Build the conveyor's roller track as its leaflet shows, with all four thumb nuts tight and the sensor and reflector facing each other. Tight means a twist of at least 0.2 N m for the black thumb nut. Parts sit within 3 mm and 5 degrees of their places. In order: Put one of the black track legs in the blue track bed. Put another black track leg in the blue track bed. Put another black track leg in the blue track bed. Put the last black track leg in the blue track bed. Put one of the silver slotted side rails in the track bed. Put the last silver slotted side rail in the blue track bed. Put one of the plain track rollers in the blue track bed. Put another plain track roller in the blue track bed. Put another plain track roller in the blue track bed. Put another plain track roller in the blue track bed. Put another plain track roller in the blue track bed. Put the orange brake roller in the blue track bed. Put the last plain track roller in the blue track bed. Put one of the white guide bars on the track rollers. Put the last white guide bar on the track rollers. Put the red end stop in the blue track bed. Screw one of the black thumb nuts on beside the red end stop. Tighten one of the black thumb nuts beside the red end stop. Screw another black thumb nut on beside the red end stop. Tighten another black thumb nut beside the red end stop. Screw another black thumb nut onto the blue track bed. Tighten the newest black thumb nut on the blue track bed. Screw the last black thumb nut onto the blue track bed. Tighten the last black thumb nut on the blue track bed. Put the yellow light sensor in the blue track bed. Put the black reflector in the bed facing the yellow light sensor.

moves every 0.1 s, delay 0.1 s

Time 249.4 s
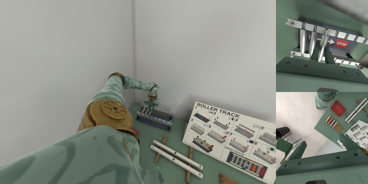C532 R591527217500600500468500595110e575495150 L527638398500600500592500460019e471554363 E572532

L501508498
L500510498
L499509500
L499508500
L500506500500500500500
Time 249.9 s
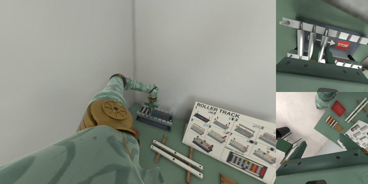C532 R591527217500600500468500595110e575495150 L527643397500600499592500460019e473555363 E572532

L500504499
hold
hold
hold
L500500500500500500510
L500500500500500500506
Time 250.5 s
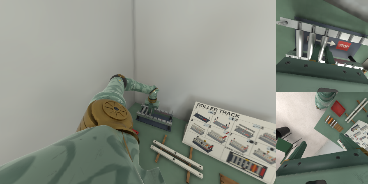C532 R591527217500600500468500595110e575495150 L527644397500600500592500461019e473556363 E572532

hold
hold
hold
hold
L500490500
L501480497500501500500
